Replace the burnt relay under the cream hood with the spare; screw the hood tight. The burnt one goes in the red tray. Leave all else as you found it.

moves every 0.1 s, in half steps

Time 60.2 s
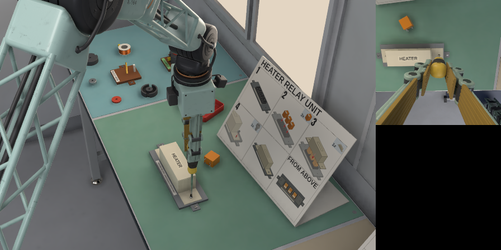C542 R500754506500600500532500405031e457595425

R497502500499420499500
R497502500499420499500
R497502500500420500500
R499502499500420500500
R499502499500420500500
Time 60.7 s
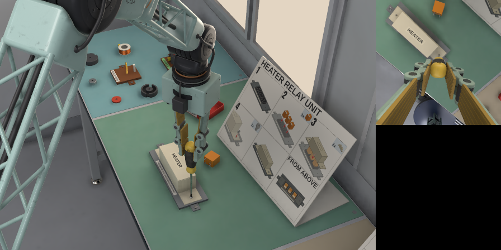C542 R499754505500600500589500455031e456595425

R499502499500420500500
R499502499499420499500
R499502499499420499500
R499502499500420500500
R500502497500420500500
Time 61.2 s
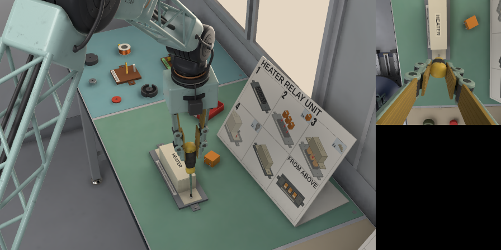C542 R499754505500600500595500531031e456594425

R500502497499420499500
R500502497499422499500
R501502499499420499500
R503502497500420500500
R503502497500420500500
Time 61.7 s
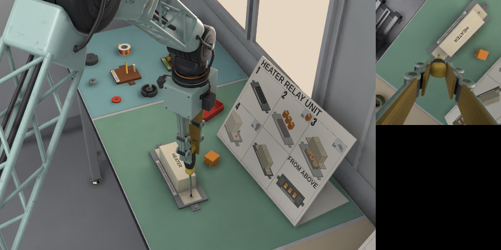C542 R499754504499600500547500588031e456594424

R501502499500420497500
R501502499500420497500
R501502499500422497500
R504502499500422500500
R503502500500420500500
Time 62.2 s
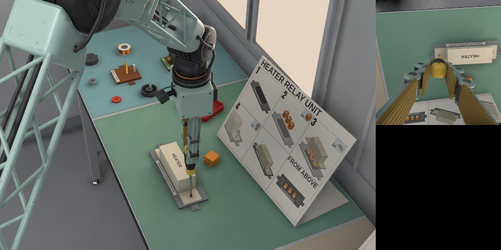C542 R499754504500600500472500596031e456594424

R503502500500422500500
R501502501500430500500
R501502501500444500500
R501502501501468499500
hold
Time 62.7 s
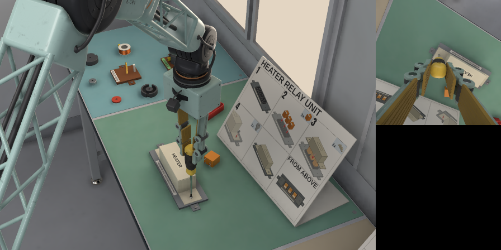C542 R500754504500600500429500570031e456594424

R500502500
hold
hold
R500498500
R500492500
R500490500
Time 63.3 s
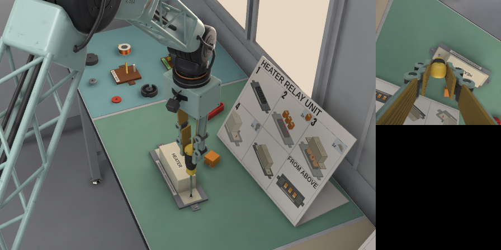C542 R500754504500600500429500571031e456594424

R501490501500504500500
R499496501499528501500
R497498500499554501500
R499500501500570500500
R500498500500576500500
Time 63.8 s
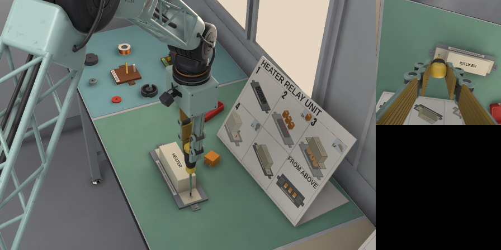C542 R499752504500600500459500591031e456593423

R497498500500578500500
R497500500500578500500
R499500501499580499500
R499500501500580500500
R499500501500578500500
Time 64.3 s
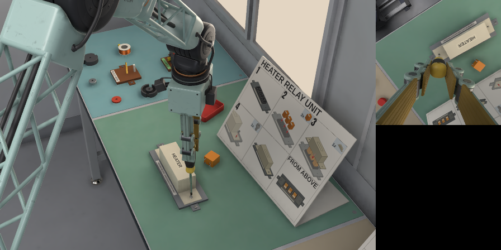C542 R499752504500600500533500594031e455593424

R499498501500580500500
R497500503500580500500
R499500501500578500500
R500500503500580500500
R500498503500580500500
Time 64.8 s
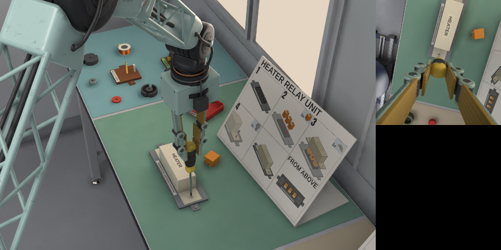C542 R499752505500600500590500544031e455593424

R500498503500578500500
R501500501500578500500
R501500501500580500500
R501500501500580500500
R501500501500580500500
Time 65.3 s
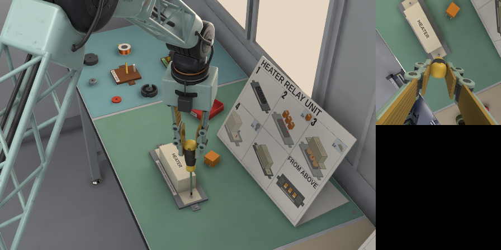C542 R499752505500600500595500469031e455594424

R501500501500580500500
R501500501500580500500
R501500501500580500500
R503500500500580500500
R501500499500578500500
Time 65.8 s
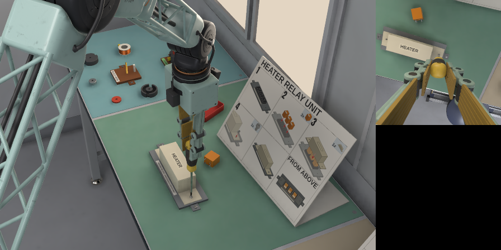C542 R499752506500600500546500411031e456594425

R501500499500578500500
R503500500500580500500
R503500500500580500500
R501500499500580500500
R501500499501580499500
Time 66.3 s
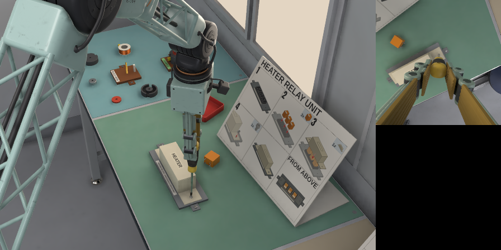C542 R500752505500600500470500405031e456594424

R501500499501576499500
R500500497500570500500
R500500500500552500500
R500500500500524500500
R500500500500506500500
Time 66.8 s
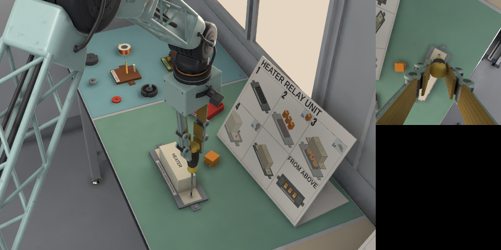C542 R500753505500600500425500434031e456594424

hold
hold
R500502500
R500504500500502500500
R500506500
R500508500500496500500
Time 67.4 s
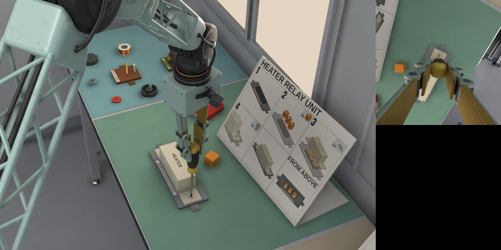C542 R500753505500600500424500434031e456594424

R500506500500476500500
R499502501500452500500
R499502501500434500500
R499502501500424500500
R499502501500422500500
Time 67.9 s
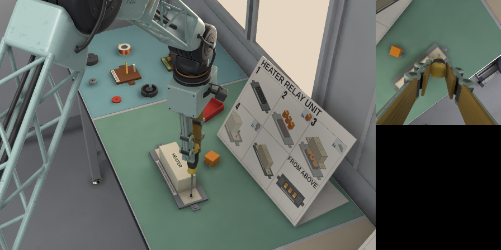C542 R500754505500600500464500407031e456595425

R499502501500422500500
R499502501500420500500
R499502501500420500500
R497502500500420500500
R497502500500420500500
